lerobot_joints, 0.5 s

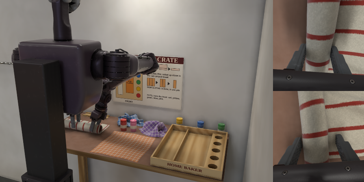R joints 84 8 -118 89 -41 -2 80, 415 95 32, 0 34 -94, 100 0 0, 63. L joints 83 48 -113 104 -64 -10 53, 410 222 31, -4 0 -100, 100 -1 -4, 44. Torso joints 830. Base. Camera -828 -661 672, 89 35 -28, 37 -93 0
{"right_j1.pos": 84.1, "right_j2.pos": 7.7, "right_j3.pos": -118.2, "right_j4.pos": 88.7, "right_j5.pos": -41.4, "right_j6.pos": -2.0, "right_j7.pos": 79.8, "right_grip.pos": 57, "left_j1.pos": 82.5, "left_j2.pos": 48.4, "left_j3.pos": -113.0, "left_j4.pos": 104.0, "left_j5.pos": -64.4, "left_j6.pos": -10.0, "left_j7.pos": 53.5, "left_grip.pos": 40, "t1.pos": 829.8, "forward.pos": 0.0, "left.pos": 0.0, "turn_left.pos": 0.0}

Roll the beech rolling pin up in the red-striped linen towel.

{"right_j1.pos": 84.2, "right_j2.pos": 7.4, "right_j3.pos": -118.1, "right_j4.pos": 87.5, "right_j5.pos": -41.5, "right_j6.pos": -1.1, "right_j7.pos": 79.3, "right_grip.pos": 57, "left_j1.pos": 84.2, "left_j2.pos": 33.2, "left_j3.pos": -117.7, "left_j4.pos": 80.3, "left_j5.pos": -74.0, "left_j6.pos": 16.8, "left_j7.pos": 45.5, "left_grip.pos": 36, "t1.pos": 829.7, "forward.pos": 0.0, "left.pos": 0.0, "turn_left.pos": 0.0}
